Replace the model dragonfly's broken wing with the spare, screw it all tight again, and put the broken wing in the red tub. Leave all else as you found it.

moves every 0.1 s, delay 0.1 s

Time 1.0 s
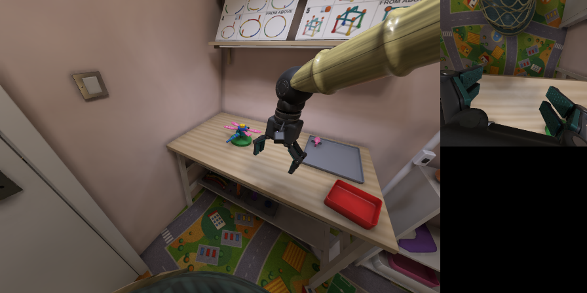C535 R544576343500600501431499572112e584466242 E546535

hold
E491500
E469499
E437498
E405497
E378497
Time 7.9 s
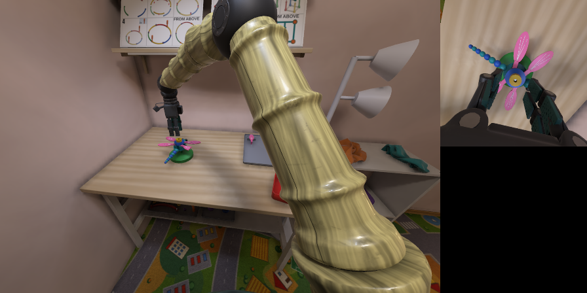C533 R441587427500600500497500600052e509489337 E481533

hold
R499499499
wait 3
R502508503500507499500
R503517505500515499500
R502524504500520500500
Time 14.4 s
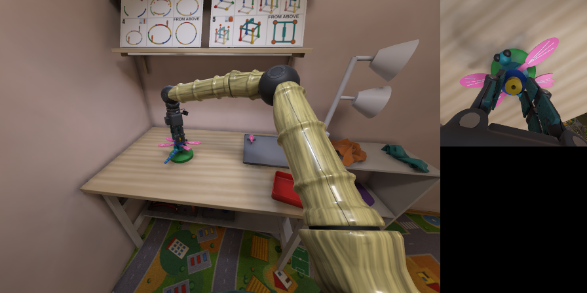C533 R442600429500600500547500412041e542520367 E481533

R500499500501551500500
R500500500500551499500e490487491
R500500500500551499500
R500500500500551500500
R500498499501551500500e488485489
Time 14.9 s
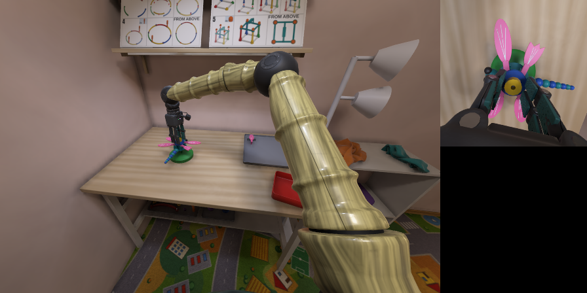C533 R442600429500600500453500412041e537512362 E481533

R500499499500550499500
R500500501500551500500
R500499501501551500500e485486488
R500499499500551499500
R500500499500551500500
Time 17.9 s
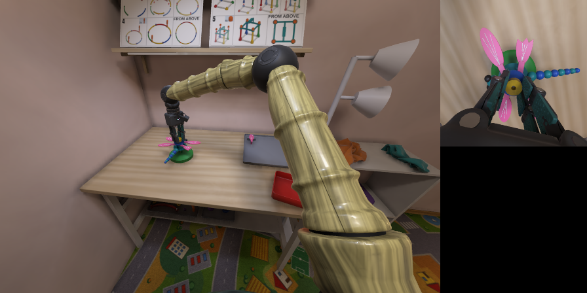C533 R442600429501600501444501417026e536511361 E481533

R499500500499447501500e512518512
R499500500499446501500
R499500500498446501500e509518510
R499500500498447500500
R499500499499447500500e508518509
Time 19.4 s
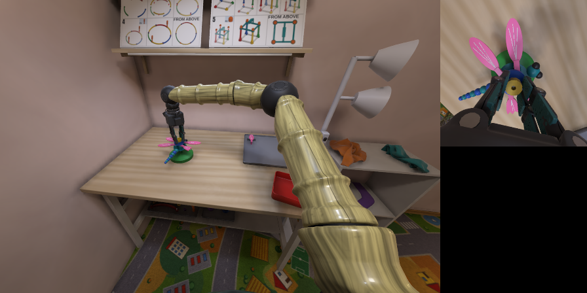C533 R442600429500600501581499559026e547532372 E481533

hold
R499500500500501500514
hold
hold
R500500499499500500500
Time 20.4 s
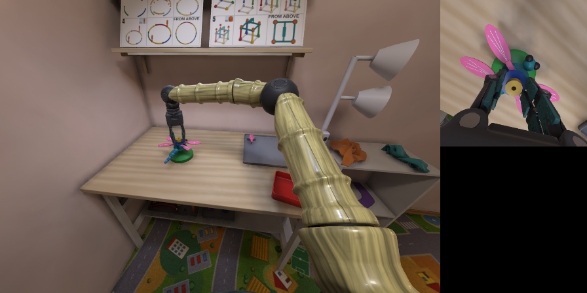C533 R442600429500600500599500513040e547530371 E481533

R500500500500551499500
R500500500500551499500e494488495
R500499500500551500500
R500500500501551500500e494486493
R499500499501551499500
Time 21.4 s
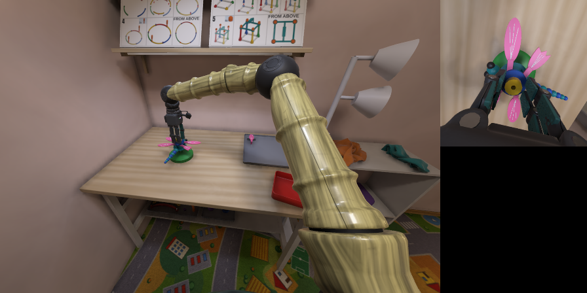C533 R442600429500600500473500404040e539515364 E481533

R500499500501550500500e489485490
R500499500501551499500
R500500500500551499500e486486489
R500499500500551500500
R500500500500551500500
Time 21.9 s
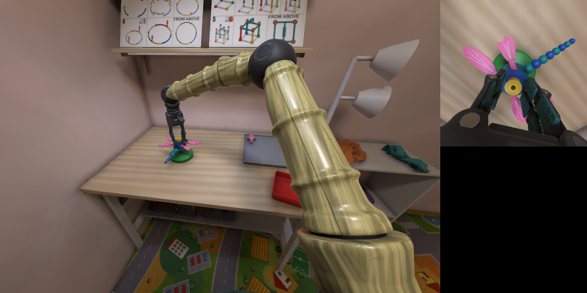C533 R442600429500600500405500468040e532507358 E481533

R500499499500551500500e483487487
R499499499500550499500
R500499500501551499500e481488486
R500500500501551499500
R500499500500541500500
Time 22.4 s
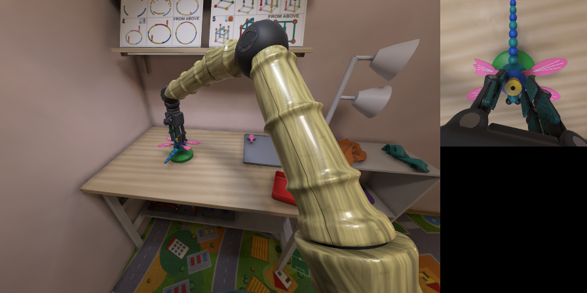C533 R442600429500600500421500562040e522500350 E481533

R500499500500520500500
R500500500500505500500
R500500500
hold
R500499499500500500460
hold
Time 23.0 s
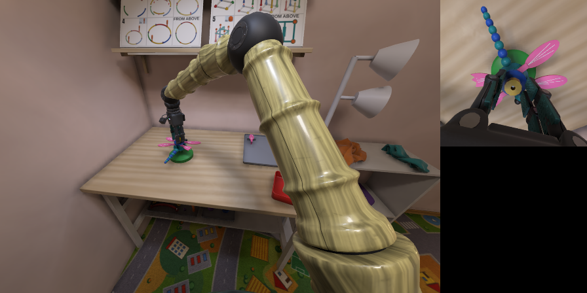C533 R442600429500600500441500581040e518497347 E481533

R500500500
hold
R500500500500490500500
R500501500500469500500e514507511
R500501500500454500500
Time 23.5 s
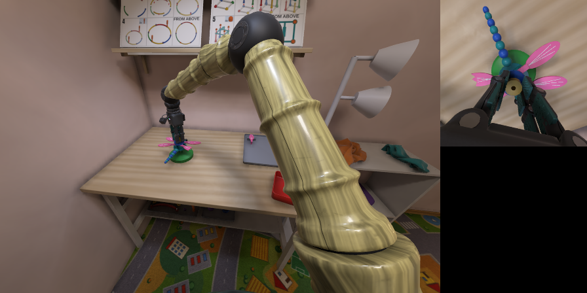C533 R442600429500600500437500577027e518497347 E481533

R500501500500449500500
R500501500499448501500e521515516
R499501500499448501500e521517517
R499501500499449501500
R499501500500449501500e518517515
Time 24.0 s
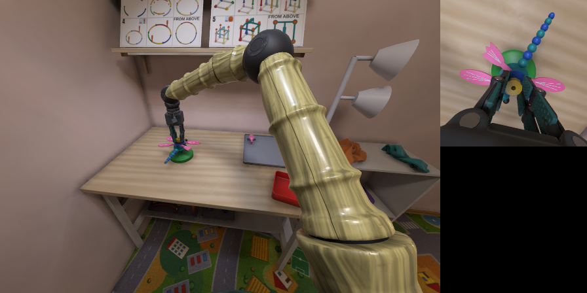C533 R442600429500600500400500495027e529504355 E481533

R499501500500448501500
R499501500499448501500
R499501500499448501500e514518513
R499501500499448501500
R499501500499449501500e513518512
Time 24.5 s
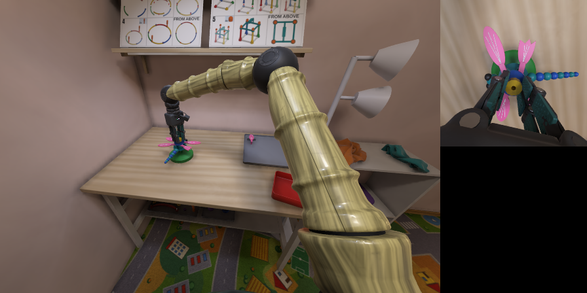C533 R442599429501600501449501414027e537512362 E481533

R499501500499449501500
R499501500499448501500
R499501500499448501500e509518510
R499501500499449501500
R499501500499448501500e507517509
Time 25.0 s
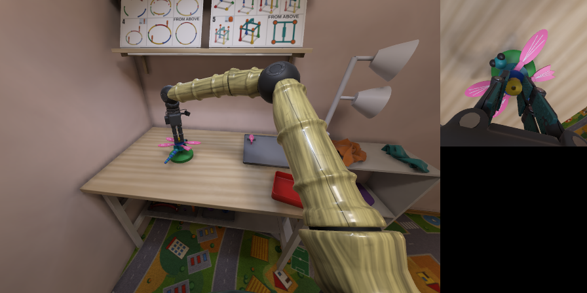C533 R442600429501600501543501410027e542520367 E481533

R499501499499448500500
R499501499499449500500e505515507
R499501499499449500500
R499501499499448500500e504516507
R499501499499448500500
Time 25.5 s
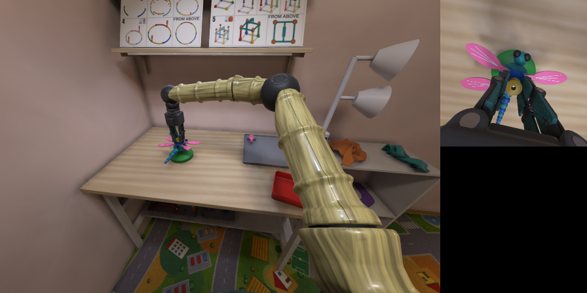C533 R442599429500600501599500485026e546527370 E481533

R499500500499449500500
R499500500499459500500e502513505
R499500500499479500500
hold
hold
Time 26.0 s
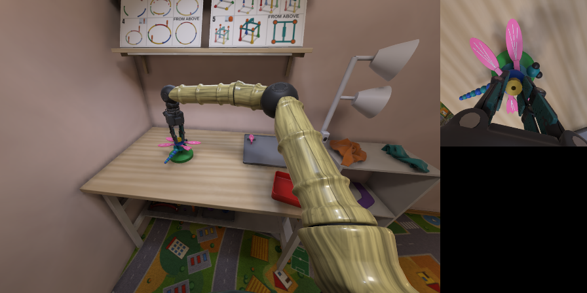C533 R442599429500600500581500559026e548534372 E481533

R500501500500501500514
hold
hold
hold
R500499499500502500500
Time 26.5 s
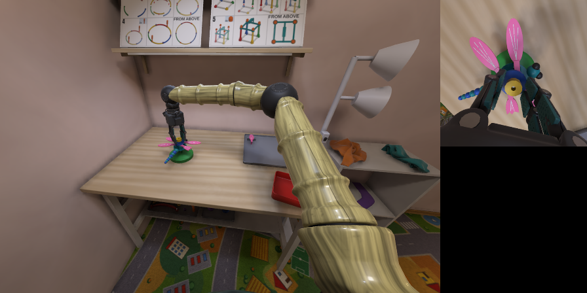C533 R442600429500600500581500559041e548534373 E481533

R499499499500519500500
R499499500500540500500
R500499500500549500500e497489496
R500500499500551500500
R500500499500551500500e496489495
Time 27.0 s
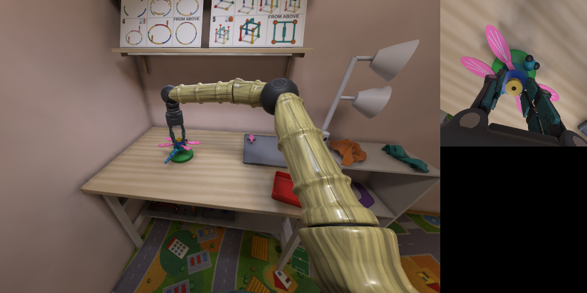C533 R442600429500600500599500513041e547530371 E481533

R499499499500551499500
R500499500500551499500e494487494
R500499500501551499500
R500500500501551500500e494487494
R499499500500551500500
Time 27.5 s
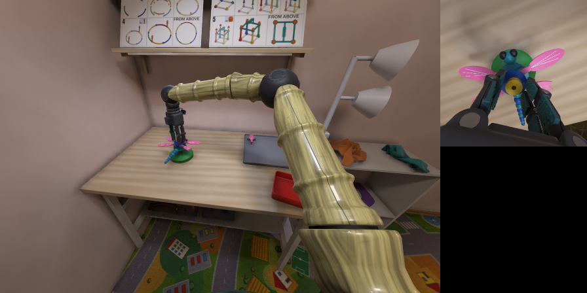C533 R442600429500600500566500425041e543523368 E481533

R500500500500551500500e492487493
R500499500500551499500
R500499499500551499500e491485491
R500499500501551500500
R501500500501551500500e490485490
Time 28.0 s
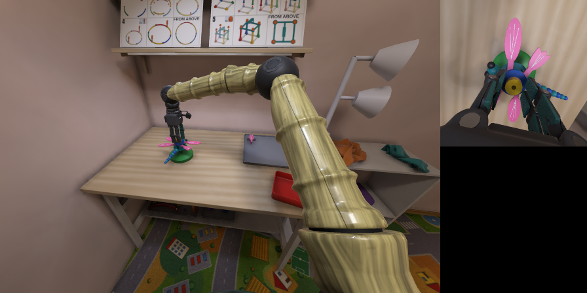C533 R442600429500600500474500404041e539515364 E481533

R500499499500551499500
R500499500500551499500e487486489
R499499500500551500500
R500500500500551500500
R500499500500551499500e484486487
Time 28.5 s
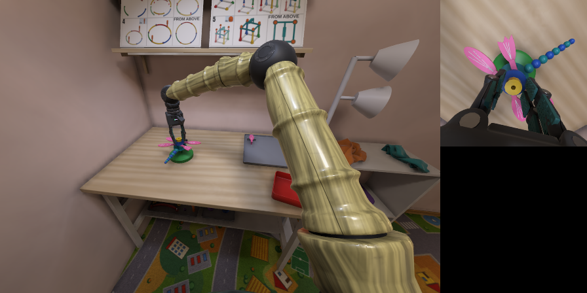C533 R442600429500600500405500468041e532507358 E481533

R500498499501551499500
R500499500501551500500
R500499500500550500500e482488486
R500500500500548500500
R500500500500531500500
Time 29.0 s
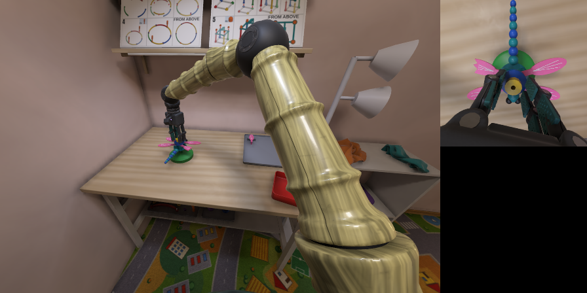C533 R442599429500600500421500561041e522499350 E481533

R499499499500511499500
hold
hold
R500500500501500500460
hold
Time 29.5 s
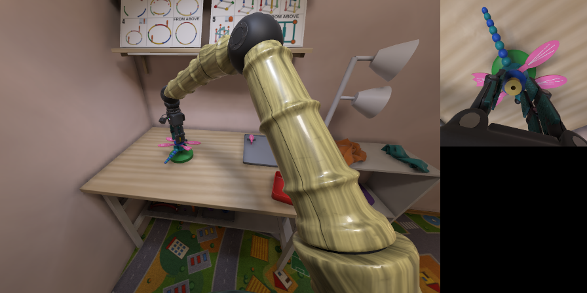C533 R442600429500600500441501581041e518497347 E481533

hold
hold
R499499500500497500500e505503503
R500500500500480500500
R500500500499460501500
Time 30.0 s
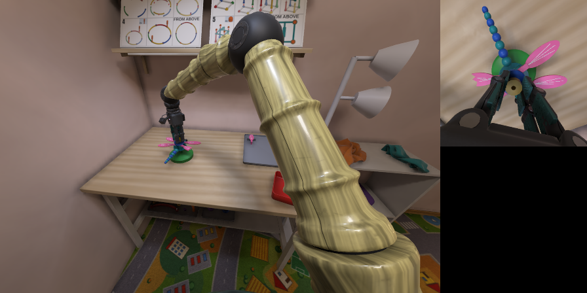C533 R442599429501600500440500580026e519497348 E481533

R499500500499450501500
R499500500499448501500e521515517
R499500500499448501500
R499500500499448501500e519516516
R499500500499448501500
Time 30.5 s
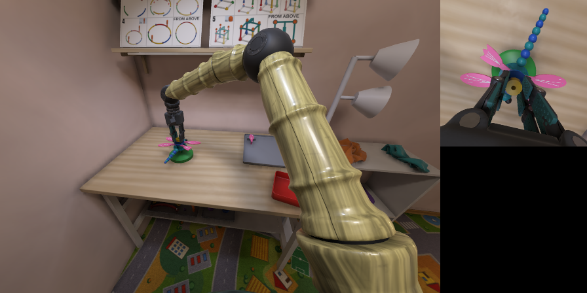C533 R442599429500600500400500504026e528503354 E481533

R499500500499448501500e517518514
R499500500499447501500
R499500500499447501500e515518513
R499500500499448501500
R499500500499448501500e512517512
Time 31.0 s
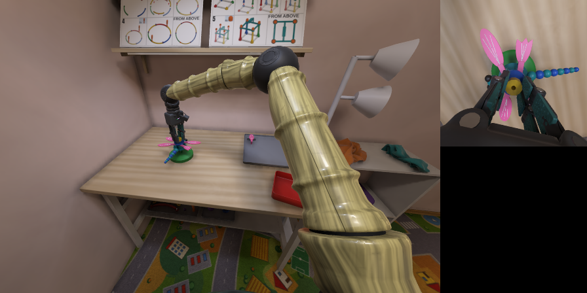C533 R442599429501600501443501418026e537512361 E481533

R499500500499448501500
R499500500499448501500e510518510
R499500500499448501500
R499500500499448500500e508517509
R499500500499448500500
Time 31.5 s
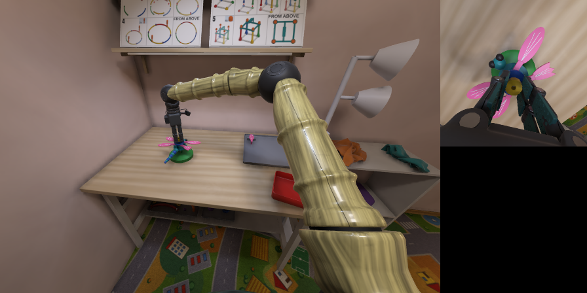C533 R442599429500600501537501407026e542519366 E481533

R499500500498448500500
R499500500498448500500e505518508
R499500500499448500500
R499500500499448500500
R499499500499451500500e504515506
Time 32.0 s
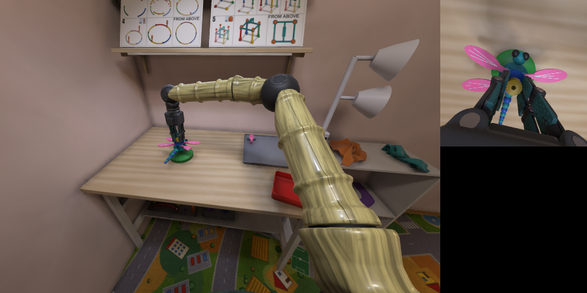C533 R442599429500600501598500480026e546528370 E481533

R500498500499468500500
R500496500
R499496499500498500500
hold
R500500500
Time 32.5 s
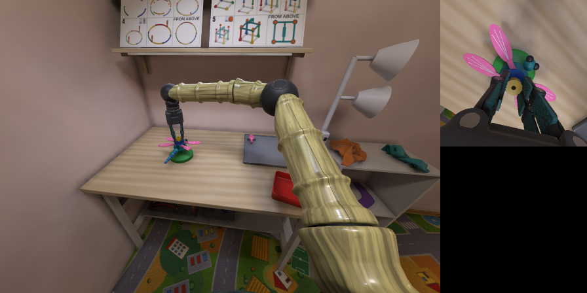C533 R442598429500600500596500528026e547531372 E481533

hold
R500499500
R502493500
R507487499
R522487498500504500500
R539491498500509500500
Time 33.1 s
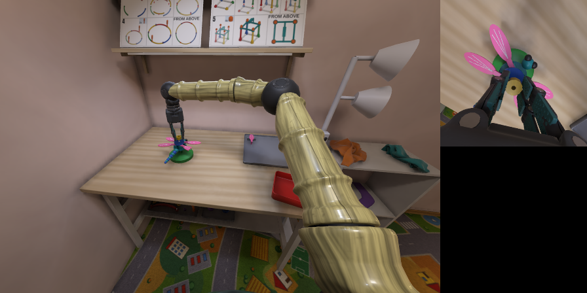C533 R444595429501600500596500528026e548530371 E481533

R550497498500513501500e548494495
R552501498500515500500e549498494
R552506498499517499500e547499492
R553508497499519499500e546499490
R555508497500521500500e547499488
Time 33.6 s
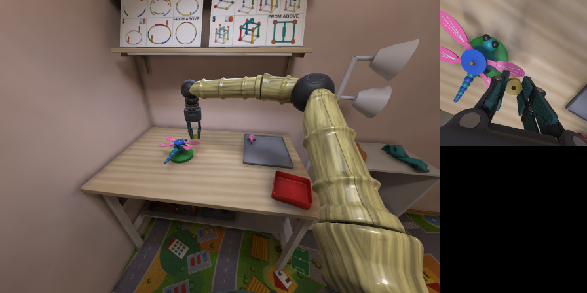C533 R469594428500600500600500504026e573526367 E481533

R555509498500522500500e546501487
R553509498499522499500e543503486
R552510498499522499500e541504485
R553509498500523499500e541504484
R553509497500523499500e540505483
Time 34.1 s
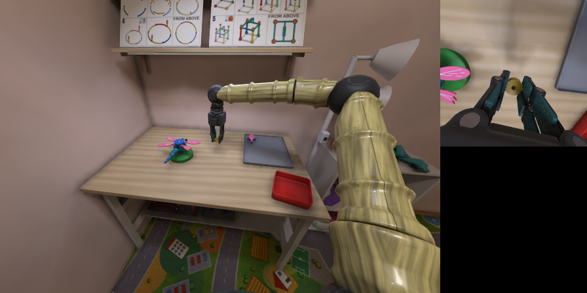C533 R499600426500600500593500463026e598527359 E481533

R553509497500522500500e540507481
R552510498500522499500e538509481
R552509498499521499500e536510481
R552511497499519499500e536512480
R551515498500518499500e534515480
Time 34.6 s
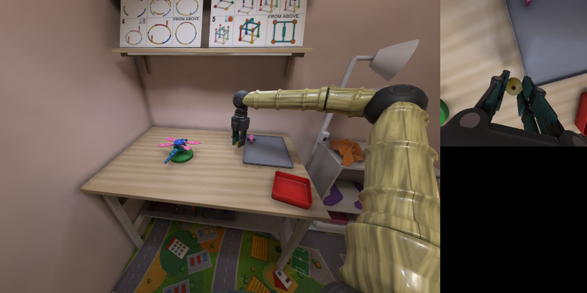C533 R529605424500600500569500428026e620532348 E481533

R547522498500516500500
R534529499500513500500
R520532499500509499500
R509527499500505499500
R503517499
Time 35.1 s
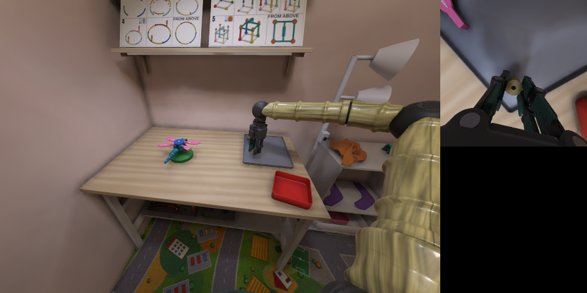C533 R550619423500600500547500412026e634540340 E481533

R500507499
hold
hold
hold
R499500500
R498500500
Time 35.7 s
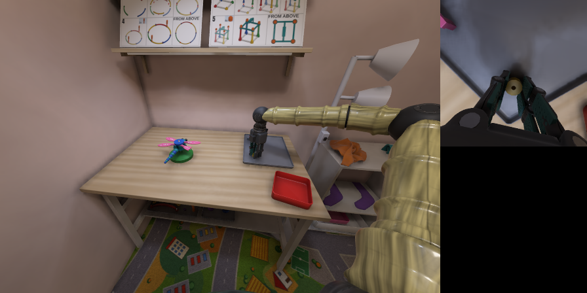C533 R551624423500600500545500411026e635541340 E481533

R499500500500500500519
hold
R500499499
hold
R500495499e501502500
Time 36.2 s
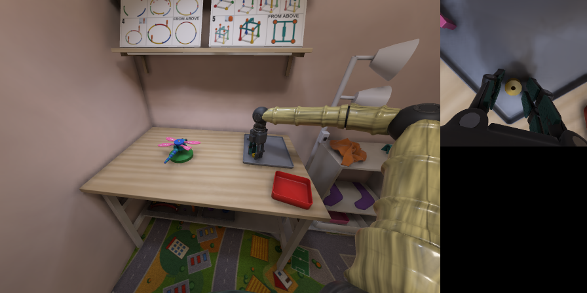C533 R551624423500600500545500411046e635541341 E481533

R499486500e501499499
R493477500500499500532e497493500
R481470500500497499500e488486505
R469470501500495499500
R459476502500494500500
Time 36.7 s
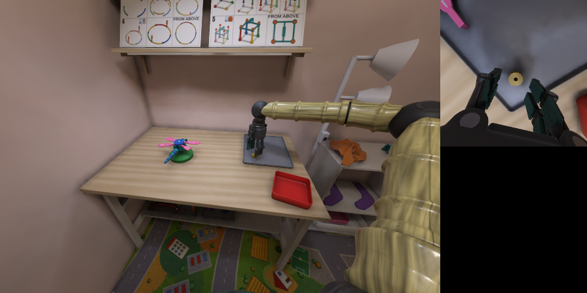C533 R547615423500600500547500412069e633539341 E481533

R453484502500493500500
R450488501500491500500e466488520
R450490501500491500500
R450491502500490500500
R450490502500489501500e463491517
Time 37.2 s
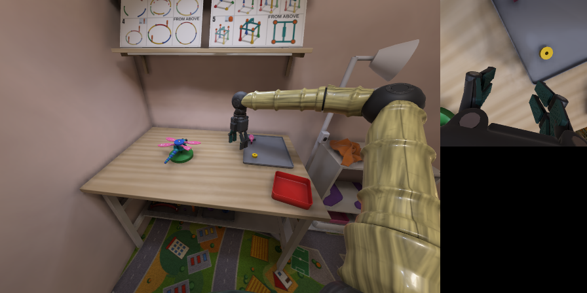C533 R522606425501600500560499420077e615530351 E481533

R450490501500489501500e464494516
R450491501500489501500e461494516
R449490502501489500500e460493514
R449490501501489500500e459495513
R450490501500489501500e460496512
